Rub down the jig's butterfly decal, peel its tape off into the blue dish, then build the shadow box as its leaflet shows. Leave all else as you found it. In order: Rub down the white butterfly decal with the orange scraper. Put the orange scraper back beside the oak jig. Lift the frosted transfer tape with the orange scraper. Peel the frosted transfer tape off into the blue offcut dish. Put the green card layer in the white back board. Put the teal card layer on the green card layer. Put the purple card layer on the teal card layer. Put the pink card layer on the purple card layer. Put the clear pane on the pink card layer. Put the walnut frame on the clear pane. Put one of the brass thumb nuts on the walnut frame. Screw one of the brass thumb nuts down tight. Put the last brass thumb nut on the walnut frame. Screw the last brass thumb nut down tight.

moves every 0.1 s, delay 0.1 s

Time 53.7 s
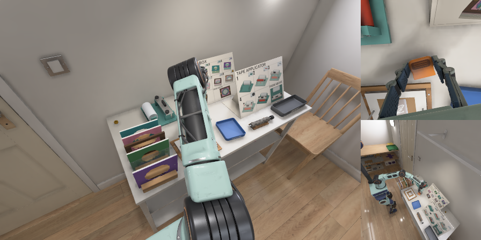C547 R519684433499600501576500565057e503572357 E471546

R502511498
R501505498
hold
hold
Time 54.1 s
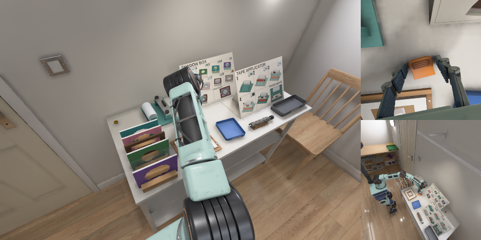C547 R519690433503600500577497564076e502577358 E471546

hold
R500482498500498500495
R499464494499493500477
R497463479498478501500
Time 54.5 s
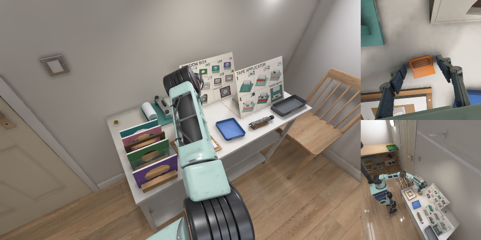C547 R519687432503600500576498565073e501575357 E471546

R496475464497462501474
R495485459498456501500
R494490456498453500478
R495494456499454500500
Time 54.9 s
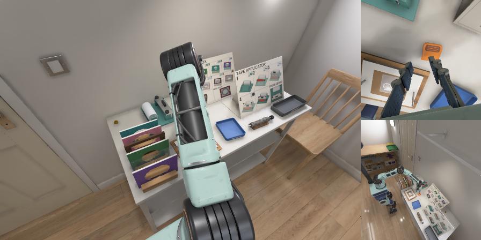C547 R517675419501600500536500593037e501554350 E471546

R494498457499454500500
R495510461499457500500
R495520466499461500500
R497516480499477500500
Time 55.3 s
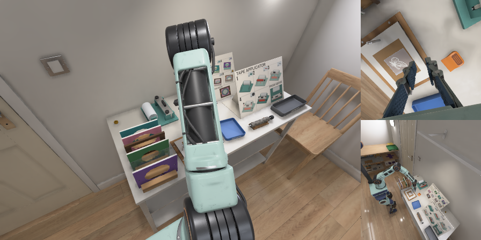C547 R515675401500600501468499595026e506541342 E471546

hold
hold
hold
R501507498
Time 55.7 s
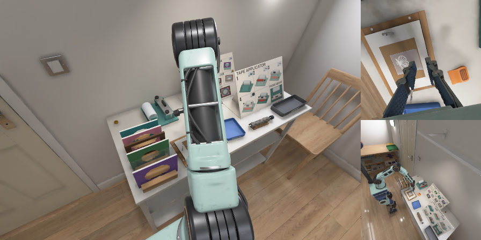C547 R514679396500600500450500586026e508540342 E471546

R501514496499501501500
R501515495
R502512497499500500500
R501509498499500500500
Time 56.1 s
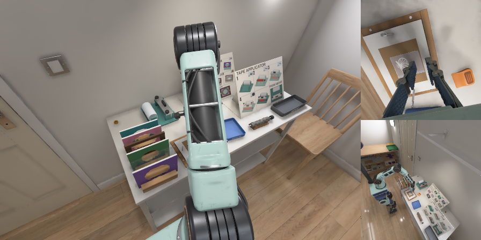C547 R514684394499600499450500587026e509543344 E471546

R501507499499500500487
R502504497500500500500
R503502495500500500477
R502501496
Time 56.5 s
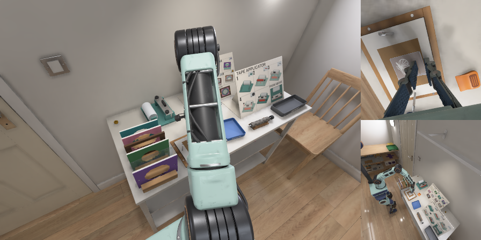C547 R515687393499600498450502587014e509545345 E471546

R501502497
hold
R500500499
hold
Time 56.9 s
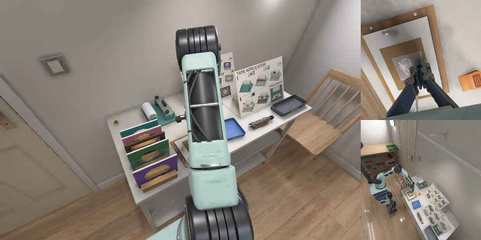C547 R516687392499600498450501587000e510545345 E471546

hold
hold
R500493501500500500521
R499487502500500500526
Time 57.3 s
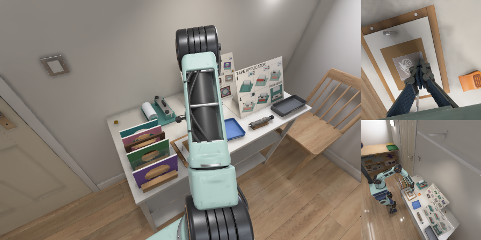C547 R516687391499600498450502587000e510544345 E471546

R498483505
R497485506
R498491505
hold
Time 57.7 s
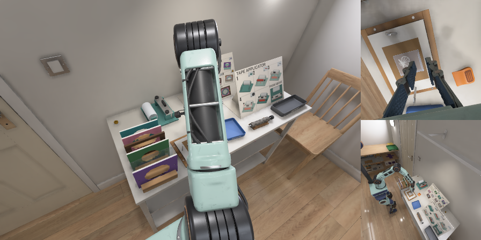C547 R515680394499600498450501587026e509541343 E471546

R500500500
hold
R500501500
R501510499
R501518498
R500516499
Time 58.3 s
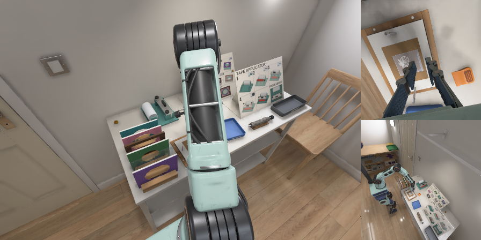C547 R515682394499600498450502587026e509542344 E471546

R500510499500500500487
R501504497
R503502495501500500475
R503502496
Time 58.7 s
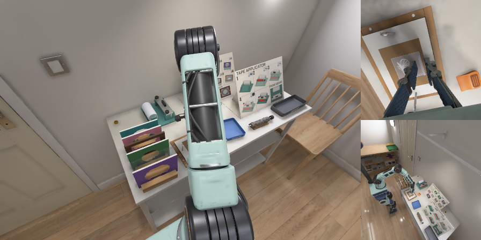C547 R515687393499600497450502587015e509545346 E471546

R502501497
hold
R500501499
hold
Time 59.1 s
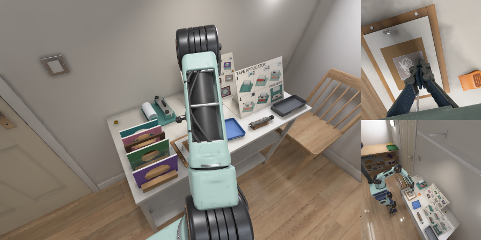C547 R516687391499600499450501587000e510544345 E471546

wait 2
R500494500499500500521
R499487501499500500526
R497483505
R497485506
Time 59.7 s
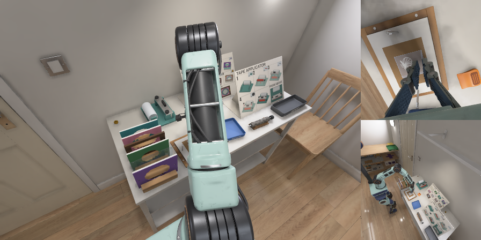C547 R516684392499600498450501587017e509543344 E471546

R498491505
R499497502
R500500500
hold
R500502500
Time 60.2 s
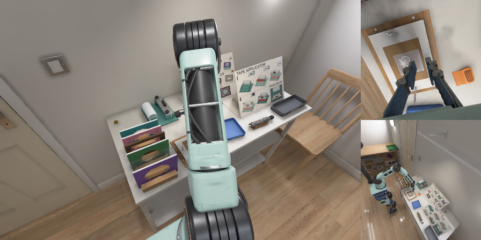C547 R515680393499600498450502587026e508541343 E471546

R500510499
R501517498
R501515499
R501510499501500500487
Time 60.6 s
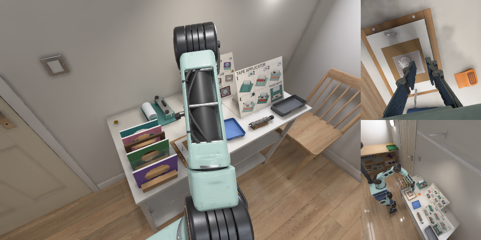C547 R515684393499600497450502587026e509543344 E471546

R501505497
R503502495500500500476
R502503496
R501502498
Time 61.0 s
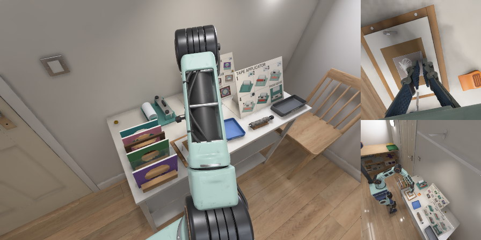C547 R516687392499600498450501587003e509544345 E471546

R501501498
hold
hold
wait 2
R500494499500500500521
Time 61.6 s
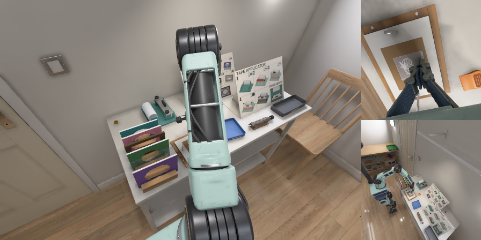C547 R516687391499600498450501587000e510544345 E471546

R500487500500500500526
R498484504
R497485506
R497490505
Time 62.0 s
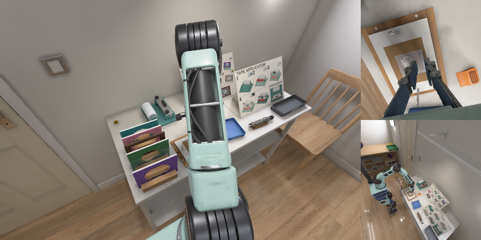C547 R516682392499600499450501587025e509541343 E471546

R499497502
hold
hold
R500510499
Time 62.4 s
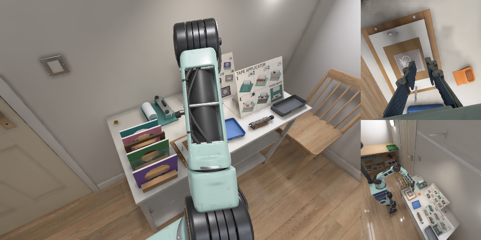C547 R515680393499600498450501587026e509540342 E471546

R501518498
R501517499
R501510499500500500487
R501505497
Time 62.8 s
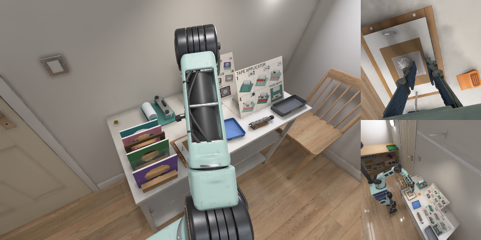C547 R515686392499600498450501587026e509544345 E471546

R503503495500500500475
R502503496
R501503497
hold
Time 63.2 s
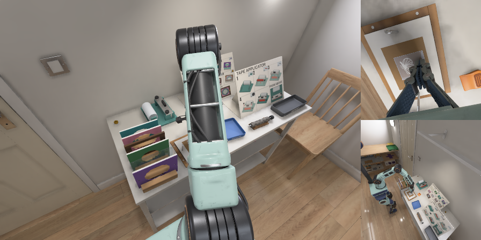C547 R516687391499600498450501587000e510544345 E471546

hold
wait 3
R500495498499500500521
R500488500499500500526
R498484504e501491493
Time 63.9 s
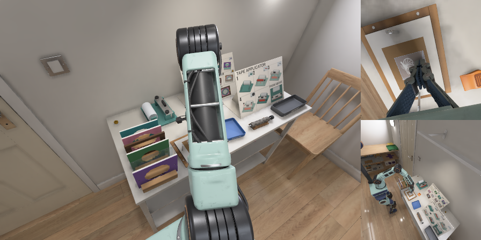C547 R516687390499600498450501587000e510543344 E471546

R497485506
R498490505
hold
hold
